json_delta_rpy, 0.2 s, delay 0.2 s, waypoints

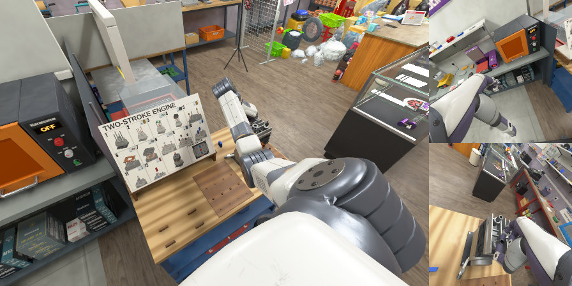R 483 -612 241, 0 -1 -100, -57 -82 1, 1, tips 19 36 106, 18 59 109, 6 45 63, -10 43 56, -22 42 51. L 395 467 514, 0 -17 -98, -100 -1 0, 96, tips 15 12 123, 21 -106 124, 4 -106 125, -13 -107 122, -28 -104 102. Base. Head -44 47. Camera 107 -54 816, 49 -48 -73, -70 -72 0

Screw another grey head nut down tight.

{"right": {"position": {"x": 2.2, "y": -1.1, "z": 0.1}, "rotation": {"roll": 0.7, "pitch": -0.2, "yaw": -16.8}, "grip": 0.00, "thumb": {"thumb_x": 2.8, "thumb_y": 28.6, "thumb_z": -23.9}, "index": {"index_x": 8.1, "index_y": -31.4, "index_z": -28.1}, "middle": {"middle_x": 0.0, "middle_y": 0.1, "middle_z": 0.0}, "ring": {"ring_x": -0.1, "ring_y": 0.2, "ring_z": -0.3}, "little": {"little_x": 0.7, "little_y": -0.8, "little_z": 0.6}}, "left": {"position": {"x": 0.1, "y": -0.8, "z": -0.6}, "rotation": {"roll": 0.2, "pitch": 0.0, "yaw": -0.1}}, "head": {"pan": 0.5, "tilt": 0.1}}
